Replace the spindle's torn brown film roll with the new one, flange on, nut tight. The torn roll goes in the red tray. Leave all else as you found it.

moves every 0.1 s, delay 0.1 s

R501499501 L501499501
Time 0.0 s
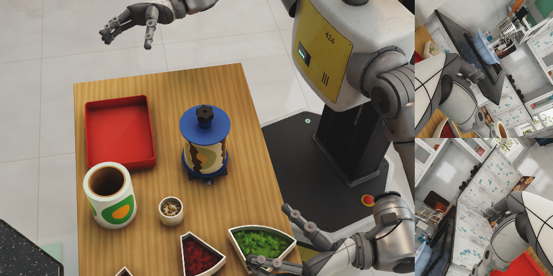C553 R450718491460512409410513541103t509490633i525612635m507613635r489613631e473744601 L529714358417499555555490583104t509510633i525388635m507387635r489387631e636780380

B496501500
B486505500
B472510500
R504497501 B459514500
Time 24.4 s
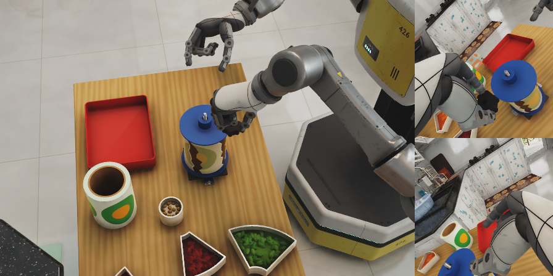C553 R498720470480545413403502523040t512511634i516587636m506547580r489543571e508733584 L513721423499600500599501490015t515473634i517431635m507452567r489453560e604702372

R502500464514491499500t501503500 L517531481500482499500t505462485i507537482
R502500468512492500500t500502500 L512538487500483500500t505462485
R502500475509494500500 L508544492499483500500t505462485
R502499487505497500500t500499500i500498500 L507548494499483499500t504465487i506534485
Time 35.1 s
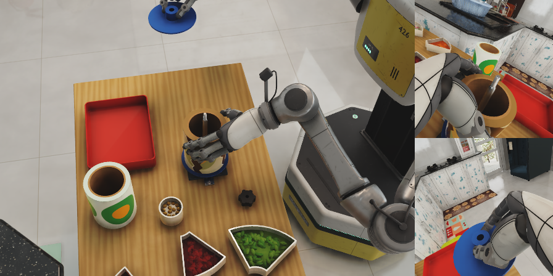C553 R478710507461564434414500551012t515531633i516570634m507549567r489546560e515711606 L499744441433559545556500583104t508518629i525380630m506379631r489379627e601751380

R502498499t502534486 L501499499
Rt502534486
Rt502534486
R502499500t502534486
Rt502534486
Rt502534486 Lt500498501i500501501m500502501r500502501
Rt502534486 Lt501494503i500505503m500505503r500506503
Rt502534486 Lt501491505i500508505m500508505r500509504
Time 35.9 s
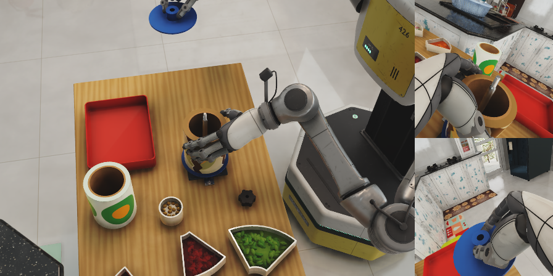C553 R478710507461564434414500551012t515531633i516570634m507549567r489546560e515711606 L499744441433559545556500583104t508518629i525380630m506379631r489379627e601751380

Rt502534486 Lt501489504i500511504m500510504r500511503
Rt502534486 Lt501490503i500511503m500511502r500511502
Rt501534486 Lt500500499i501500500m500511500
Rt501534486 Lt499495501i500502501m500501500r500501500
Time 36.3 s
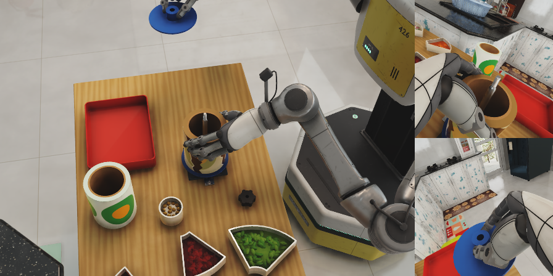C553 R478710507461564434414500551012t515531633i516570634m507549567r489546560e515711606 L499744441433559545556500583104t509509633i525388634m506390635r489391631e601751380

Rt501534486 Lt500478504i499510503m500503501r500498500
Rt501534486 Lt501461503i499520504m500507501r500498500
Rt501534486 Lt501458502i499522504m500511501
Rt501534486 L501499499t501458502i499526505m500515500r500501500
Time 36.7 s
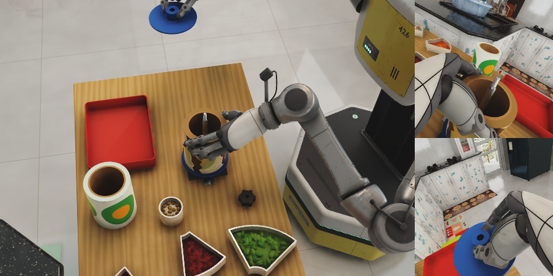C553 R478710507461564434414500551012t515531633i516570634m507549567r489546560e515711606 L499744441433559545556500583101t509506634i525387634m506390636r489392631e601751380

Rt501534486 Lt500459501i498527505m500516500r500504500
Rt501534486 Lt500459501
Rt501534486 Lt500458501r500507501
Rt501534486 Lt500458501r500507501
Rt501534486 L501497500t500458501
Rt501534486i507464484 L501486500t500458501e496489499
Rt501534486 L501472500500499500500t500458501e491480498
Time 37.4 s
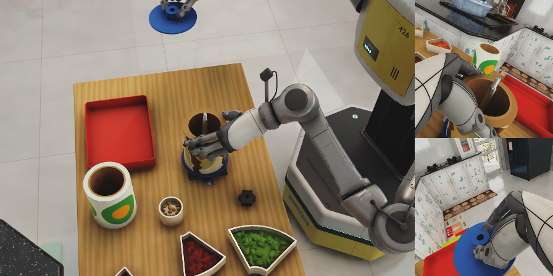C553 R478710507461564434414500551012t515531633i516570634m507549567r489546560e515711606 L499744441433559545556500583100t509506634i526387635m507391636r489393631e601751380

Rt501534486 L502458500500498500500t500458501e486474500
Rt501534486 L502449500500498500500t499458501e484469501
Rt501534486 L502444500500498501500t499458501r501506501e483463502
Rt501534486 L502445500500497501500t499458501e484463503
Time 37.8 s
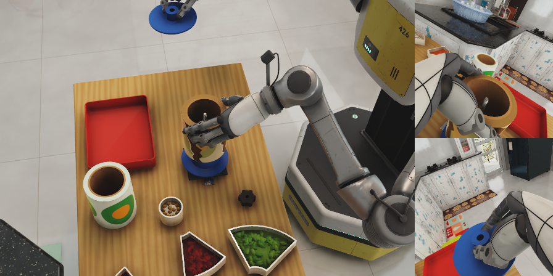C553 R478709507461564434414500551012t515531633i516570635m507549567r489546560e515710606 L498728441432559544554500584100t509506634i525387635m506391636r488393631e596740379

Rt501534486 L501446501500497500500t499458501e483463506
Rt501534486 L497446502500497500500t499458501e482463509
Rt501534486i507464483 L487452505500497500500t499458501e477466516
Rt500534486 L475460510499497501500t499458501e474469521
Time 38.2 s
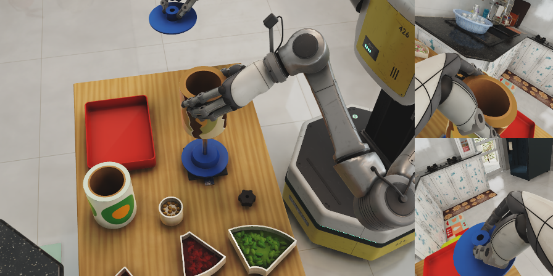C553 R478710507461564434414500551012t515531633i516570635m507549567r489546560e515710606 L498705441430559541551499586100t509506634i525387635m506391636r489394631e589724382

Rt500534486 L463475514499497501500t498458501e472479526
Rt500534486 L456488515500497501500t498458501e473487529
Rt500534486 L453501516500497501500t498458501e474494531
Rt500534486 L454508516500496501500t498458501e475499532
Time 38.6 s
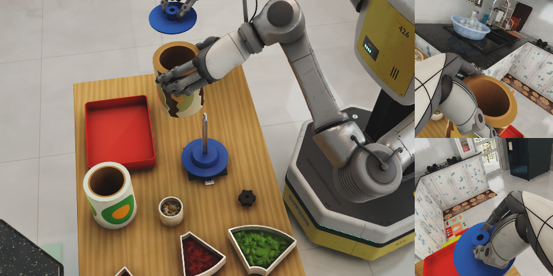C553 R478710507461564434414500551012t515531633i516570635m507549567r489546560e515711606 L482694446429559538547500588100t509506634i525387635m506391636r489394631e577713393

Rt500534486 L457516515500496501500t498458501e478504530
Rt500534486 L460524514500497501500t498458501
Rt500534486 L463533513500497501500t498458501
Rt500534486 L466537512500497501500t497458501
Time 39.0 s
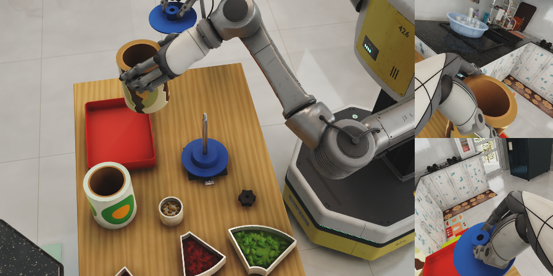C553 R478710507461564434414500551012t515531633i516570635m507549567r489546560e515710606 L462701453428560535543500590100t509506634i525387635m506391636r489394631e568714406

Rt500534486 L469539511500497501500t497458501
Rt500534486 L471539510500497501500t497458501e490517525
Rt500534486 L476542509500497501500t497458501e493519522
Rt500534486 L483543506500497501500t497458501e495521518
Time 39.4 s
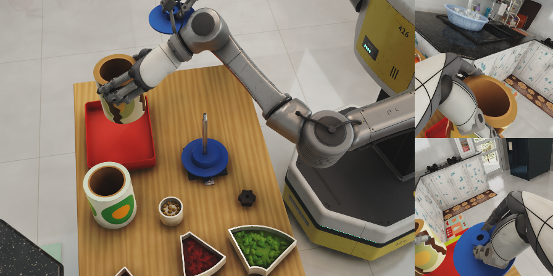C553 R478710507461564434414500551012t515531633i516570635m507549567r489546560e515710606 L447718458426560532539500592100t509506634i525388635m506392636r489394631e562721417

Rt500534486 L491539503500498501500t497458501
Rt500534486 L498528501t497458501
Rt500534486 L502515500500499501500t497458501
Rt500534486 Lt497458501
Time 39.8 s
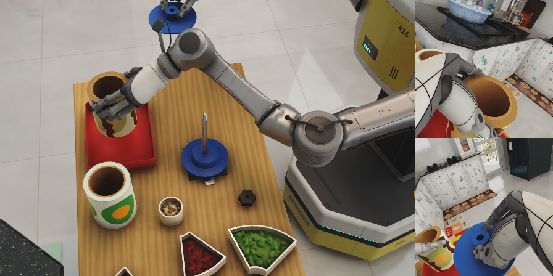C553 R478710507461564434414500551012t515531633i516570635m507549567r489546560e515710606 L442734460425559530536500593100t509506634i525388635m506392636r489394631e561729422

Rt500534486 L502499500t496458501
Rt500534486 Lt496458501
Rt500534486 L502500499t496459501
Rt499534486 L502508499t496459501r501506501
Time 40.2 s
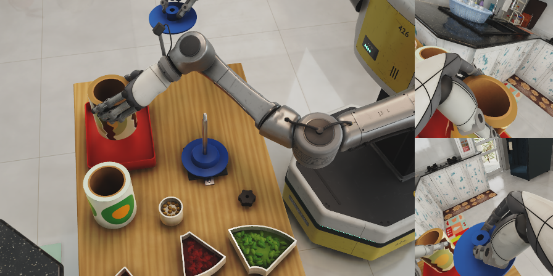C553 R478710507461564434414500551012t515531633i516570635m507549567r489546560e515710606 L442735460424559529536500593100t509506634i525388635m506392636r489394631e561730423

Rt499534486 L502517500t496459501
Rt499534486 L502522501t496459501e501512502
Rt499534486 L502522501t496459501r501505501e502511501
Rt499534486 L502518500t496459501
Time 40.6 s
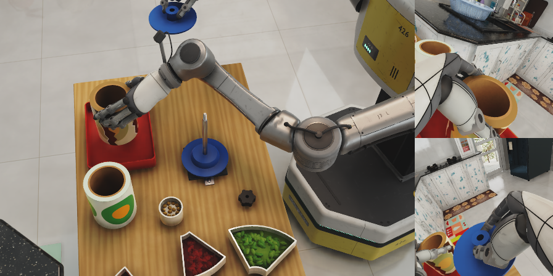C553 R478710507461564434414500551012t515531633i516570635m507549567r489546560e515710606 L442742460424559529536500593100t509506634i525388635m506392636r489394632e562734423

Rt499534486 L502513500t495459501
Rt499534486 L502506500t495459501
Rt499534486 Lt495459501m501514500
Rt499534486 L502498499t495459501
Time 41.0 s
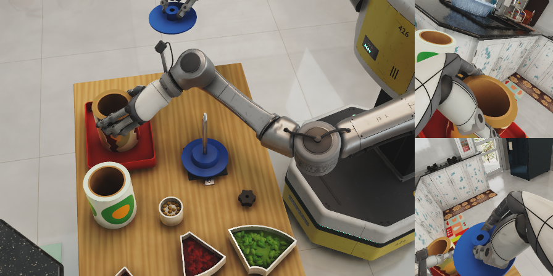C553 R478710507461564434414500551012t515531633i516570635m507549567r489546560e515710606 L442749460424558529536500593100t509506634i526388635m506392636r489394632e562738423

Rt499534486 Lt495459501
Rt499534486 L501499499t496469502i498520504m500511500r501503500
Rt499534486 Lt498490502i499507502m500504500r500501500
Rt499534486 Lt500501500i499500500m500499500r500499500
Rt499534486 Li500499500
Rt499534486 Li500500499m500499500r500499500
Rt499534486 L502499500t500498501i500501500m500499500r500499500
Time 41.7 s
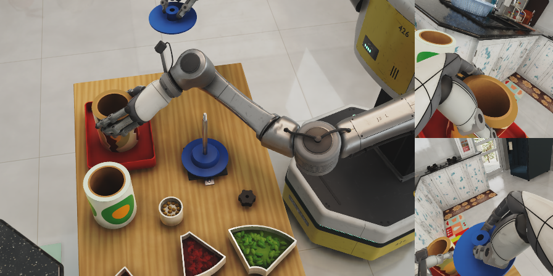C553 R478710507461564434414500551012t515531633i516570635m507549567r489546560e515710606 L442749460424559529536500593104t509510633i526384634m507390636r489392632e562738423

Rt499534486 Lt500499500i500499498m500497499r500497500
Rt499534486 Lt499506497i499493495m500492497r500491498
Rt499534486 Lt499507496i499491494m500491496r500490497
Rt499534486 Lt499507496i499494497
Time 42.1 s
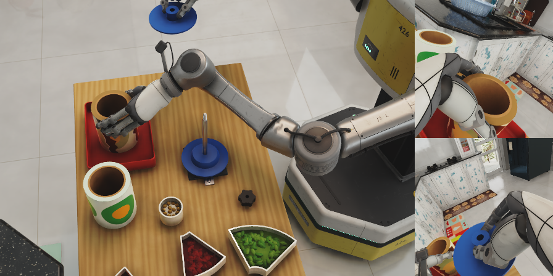C553 R478710507461564434414500551012t515531633i516570635m507549567r489546560e515710606 L442749460424559529536500593104t508514631i526382631m507384634r489386631e562738423

Rt499534486 Lt500503498i500499500m499498499
Rt499534486 Lt500499500i500503502
Rt499534486 Li500503502m500501500
Rt499534486 Lt500498500i500503502m500501500
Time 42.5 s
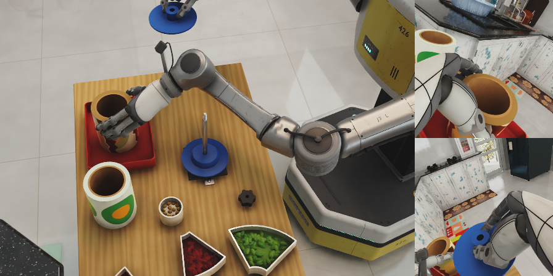C553 R478710507461564434414500551012t515531633i516570635m507549567r489546560e515710606 L442749460424559529536500593104t508517629i525380630m506380632r489381629e562738423

Rt499534486 L503497499
Rt499534486 L510489496
Rt498534486 L519480492
Rt498534486 L525473487e508491476
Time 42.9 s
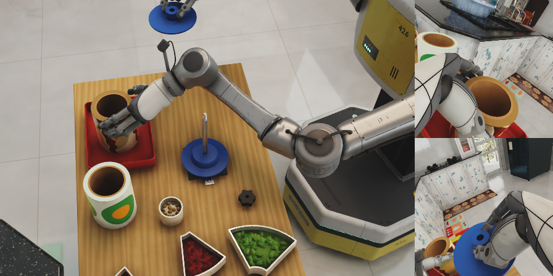C553 R478710507461564434414500551012t515531633i516570635m507549567r489546560e515710606 L445746459424559529536500593104t508516630i525382631m506381632r489381629e563738421

Rt498534486 L526469481
Rt498534486 L520470468500499499500
Rt498534486 L512474456500498499500
Rt498534486 L507480449500498500500e515490472
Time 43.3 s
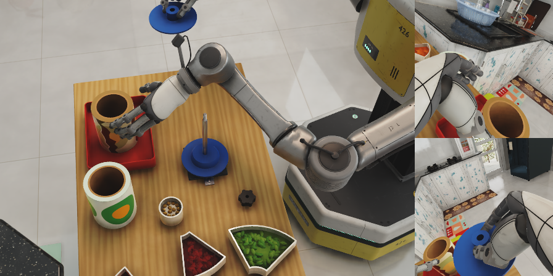C553 R478709507461564434414500551012t515531633i516570635m507549567r489546560e515710606 L454734448424559528535500594104t508516630i525382631m506381632r489381629e567734410

Rt498534486 L505486447500498500500e516491473
Rt498534486 L505492446500498500500e517496475
Rt498534486i507464482 L505498445500498500500e519500476
Rt498534486 L505504445500497501500e518504479
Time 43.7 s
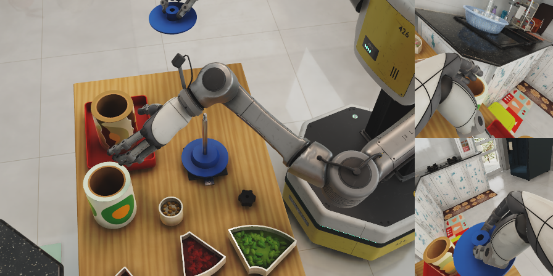C553 R478710507461564434414500551012t515531633i516570635m507549567r489546560e515710606 L455730425423559526532500595104t508516630i525382631m506381632r489381629e574730398

Rt498534486 L505508449e516505482
Rt498534486 L505509458500498500500e514505486
Rt498534486 L504508468e510505491
Rt498534486 L503504483e505504496
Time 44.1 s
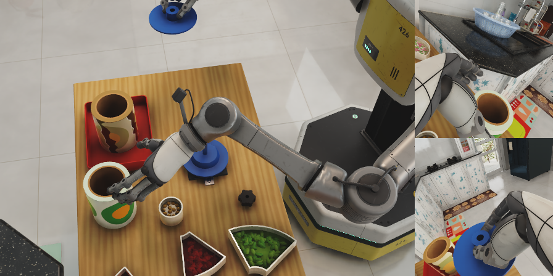C553 R478710507461564434414500551012t515531633i516570635m507549567r489546560e515710606 L457733405423559524529500596104t508516630i525382631m506381632r489381629e582732389

Rt498534486 Le501503500
Rt498534486
Rt498534486
Rt498534486 L500500500
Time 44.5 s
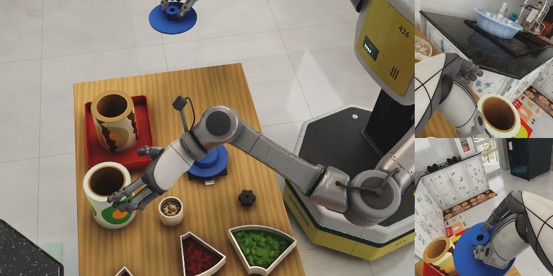C553 R478710507461564434414500551012t515531633i516570635m507549567r489546560e515710606 L457734402423559523529500596104t508516630i525382631m506381632r489381629e584733388

Rt498534486 L497506501
Rt498534486 L493513502
Rt498534486 L488519503
Rt498534486 L485521504e489508514
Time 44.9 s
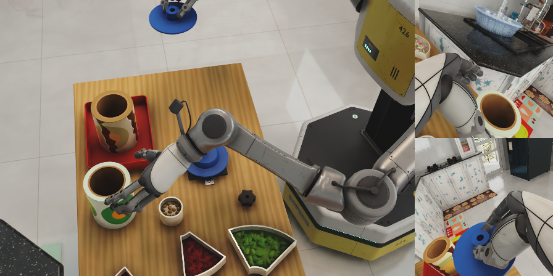C553 R478710507461564434414500551012t515531633i516570635m507549567r489546560e515710606 L454738403423559523529500596104t508516630i525382631m506381632r489381629e583734389

Rt498534486 L484521505e489507515
Rt498534486 L486518505e488507516
Rt498534486 L487514504e489505515
Rt498534486 L489511503
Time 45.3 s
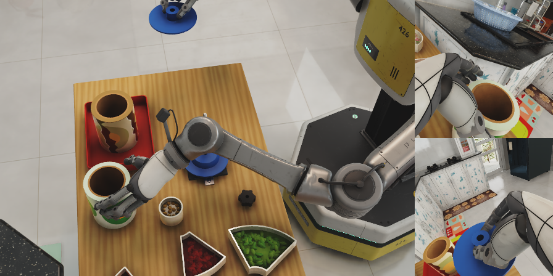C553 R478710507461564434414500551012t515531633i516570635m507549567r489546560e515710606 L447747405423559523529500596104t508516630i525382631m506381632r489381629e578737395

Rt498534486 L495506502
Rt498534486 L500501501
Rt497534486
Rt497534486
Rt497534486 Lt500499501i500501501m500501501r500503501
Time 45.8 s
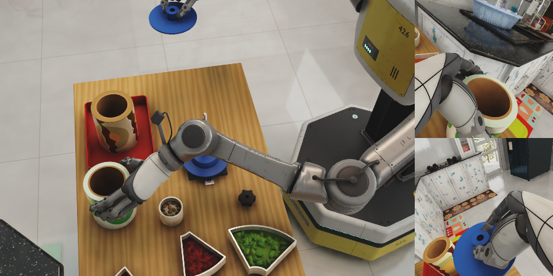C553 R478710507461564434414500551012t515531633i517570635m507549567r489546560e515710606 L445750406423559523529500596104t508516630i525382631m506381632r489381629e576738398

Rt497534486 Lt500496503i500504503m500505503r500506503
Rt497534486 Lt501493504i500507504m500508503r500509503
Rt497534486 Lt501490503i500510503m500511502r499511502
Rt497534486 Lt501491502i500503501m500511501r499511500
Rt497534486 Lt500499500m500506500r500504500
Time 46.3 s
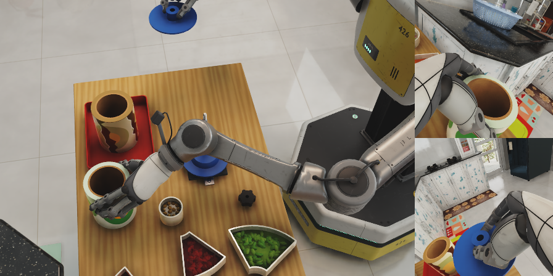C553 R478710507461564434414500551012t515531633i517570634m507549567r489546560e515710606 L445750405423559523529500596104t508512632i525386634m506389635r489390632e576738398

Rt497534486 Lt499496501i499502501m500502501
Rt497534486 Lt500479504i499513503m500506501
Rt497534486 Lt501461503i499521504m500510501r500505501
Rt497534486 Lt501457502i499523504m500512500r500506501
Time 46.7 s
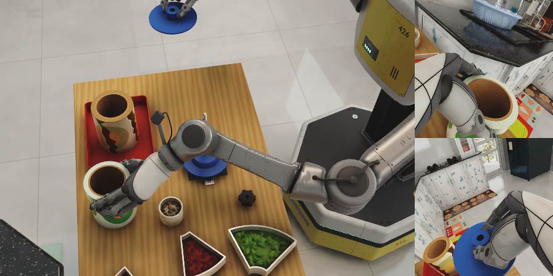C553 R478710507461564434414500551012t515530633i517570634m507549567r489546560e515710606 L445750406422559523529500596103t509509633i525388635m506392635r489394631e576738398

Rt497534486 Lt501455501i499525504m500517499
Rt497534486 Lt501457501m500518499
Rt497534486 Lt501457501i498525504
Rt497534486 Lt501457501
Rt497534486 Lt501456501
Rt497534486 L501497499t501456501
Rt497534486 L501485499t501456501
Rt497534486 L501470499501501500500t501456501
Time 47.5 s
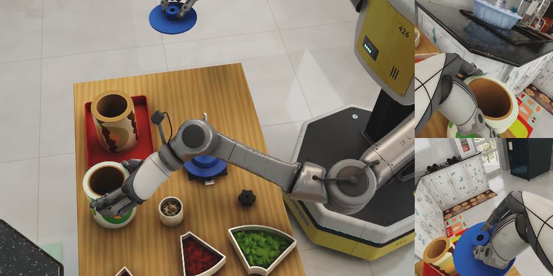C553 R478710507461564434414500551012t515530633i517570634m507549567r489546560e515710606 L445750405423559523529500596099t509507634i525390635m507393635r489395632e576738398

Rt497534486 L502454501500503501500t500456501
Rt497534486 L505446502500504501500t500456501e497470495
Rt497534486 L511445505500504500500t500456501e502469492
Rt497534486 L519448509500503500500t500456501i499524504m500516500e503474491
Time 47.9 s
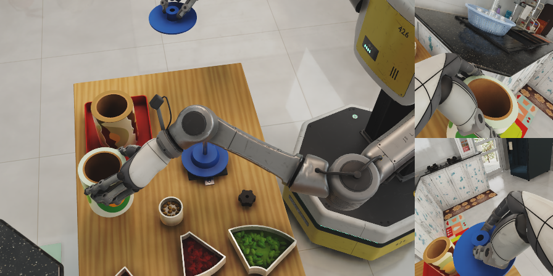C553 R478710507461564434414500551012t515530633i517570634m507549567r489546560e515710606 L445733406423558526532500595099t509507634i525390635m506393635r489395632e575729396

Rt497534486 L527453515500503500500t500456501e509481488
Rt497534486 L532458519500504500500t500456501e509483487
Rt497534486 L534460521500504500500t500456501e509483488
Rt497534486 L535461522500504500500t500456501e509483488
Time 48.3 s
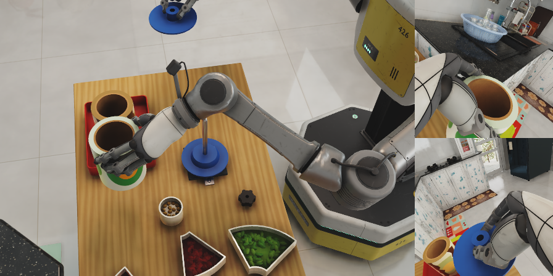C553 R478710507461564434414500551012t515530633i517570634m507549567r489546560e515710606 L455714412424558530537500593099t509507634i526390635m506393635r489395632e579720391

Rt497534486 L537464523500504500500t500456501i498525504e510485489
Rt497534486 L539468524500504500500t500456501e510488490
Rt497534486 L542475526500504499500t499456501e510491490
Rt497534486 L545483527500504499500t499456501e511493490
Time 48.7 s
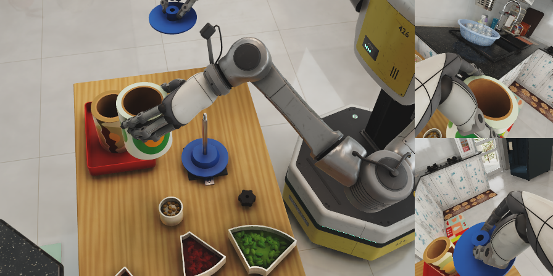C553 R478710507461564434414500551012t515530633i517570634m507549567r489546560e515710606 L470699422426558533541501591099t509507634i525390635m506393635r489395632e584713386

Rt497534486 L546491529501504500500t499456501e512497489
Rt497534486 L545501528501504500500t499456501
Rt497534486 L540516525500505499500t499456501
Rt496534486 L532532520500505499500t499456501
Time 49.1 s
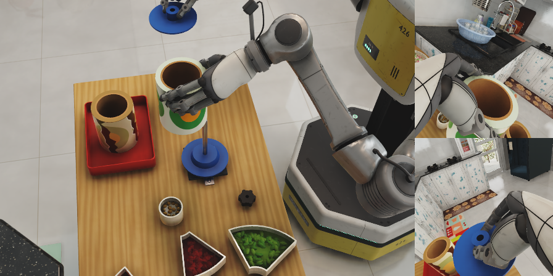C553 R478709507461564434414500551012t515530633i517570634m507549567r489546560e515710606 L490695435427558538546500589099t509507634i525390635m506393635r489395632e589712381

Rt496534486 L519545512500505499500t499456501e511532492
Rt496534486 L509551504500505499500t499456501e514536492
Rt496534486 L503554500501504500500t499456501e515538493
Rt496534486 L502551500501504500500t499456501e515537495
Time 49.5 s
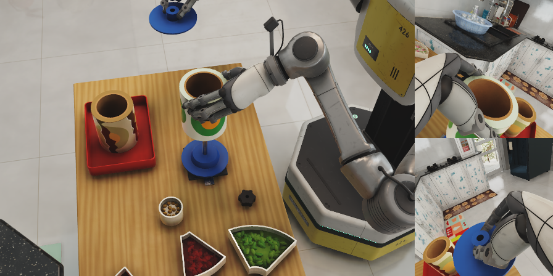C553 R478710507461564434414500551012t515530633i517569634m507549567r489546560e515710606 L498713440431559542552501585099t509507634i525390635m506393635r489395632e593724378

Rt496534486 L502545500t498456501e513533497
Rt496534486 L502533500500502500500t498456501e510524499
Rt496534486 L502518500t498456501e506513499
Rt496534486 Lt498456501
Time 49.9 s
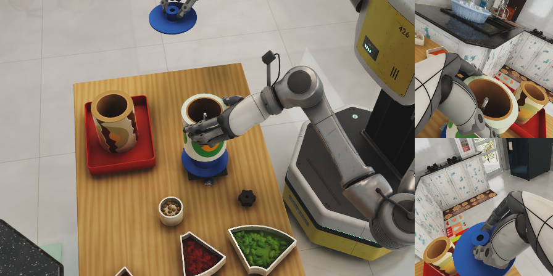C553 R478710507461564434414500551012t515530633i517569634m507549567r489546560e515710606 L499732441433558545556500583099t509507634i525390635m506393635r489395632e599738376

Rt496534486 L501498499t498456501r501505500
Rt496534486 Lt498456501
Rt496534486 L501499499t498456501r501506500
Rt496534486 L502505499t498456501
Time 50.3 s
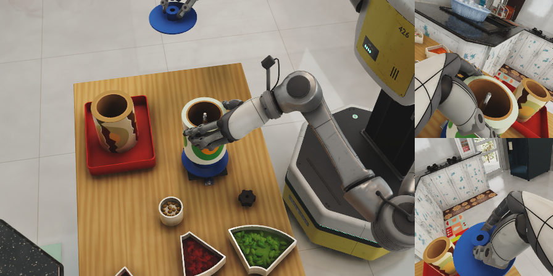C553 R478710507461564434414500551012t515530633i517569634m507549567r489546560e515711606 L499734441433559545556500583099t509507634i525390635m506393635r489395632e600739376

Rt496534486 L502511499t498456501
Rt496534486 L502514500t497456501
Rt496534486 L502514500t497456501i498524504r501507501
Rt496534486 L502513500t497456501
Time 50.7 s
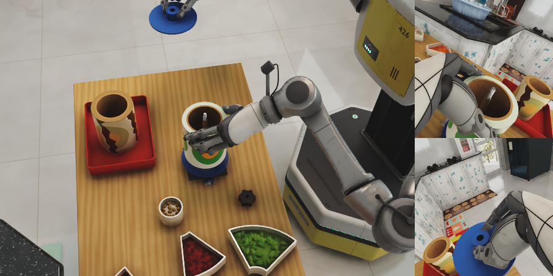C553 R478710507461564434414500551012t515530633i517569634m507549567r489546560e515711606 L499739440433559545556500583099t509507634i525390635m506393635r489395631e601742377

Rt496534486 L501511500t497456501
Rt496534486 L501506500t497456501r500506501
Rt496534486 Lt497456501
Rt496534486 Lt497456501
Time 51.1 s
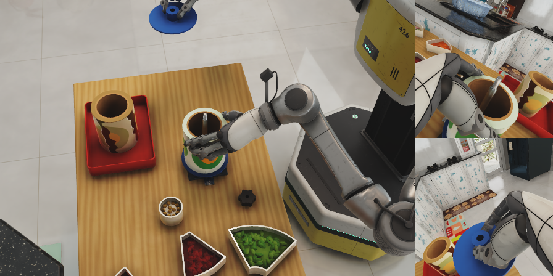C553 R478710507461564434414500551012t515530633i517569634m507549567r489546560e515710606 L499744440433558545556500583099t509507634i525390635m506394636r489395632e602746377

Rt496534486 Lt497456501r500505500
Rt496534486 L501500500t497467503i499518504m500512500r500504500
Rt496534486 Lt499489502i500506502m500504500r500501500
Rt496534486 Lt500501500i500501500m500499500r500499500
Rt496534486 Li499501500
Rt496534486 Lm500499500r500499500
Rt496534486 Lt500498501i499502501m500499500r500498500
Rt496534486 Lt500498500i499499499m500497500r500496500
Rt496534486 Lt500501499i499494497m500491498r500491498
